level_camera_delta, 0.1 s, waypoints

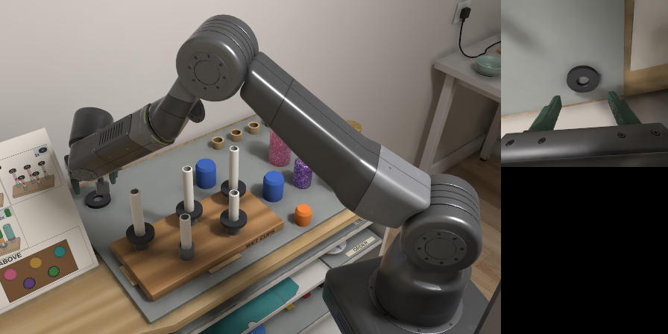R -332 776 917, -20 91 37, -88 0 -48, 72. Base. Camera 839, 2 62 79, 100 -3 0

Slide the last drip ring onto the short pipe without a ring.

R500525500 B500500500
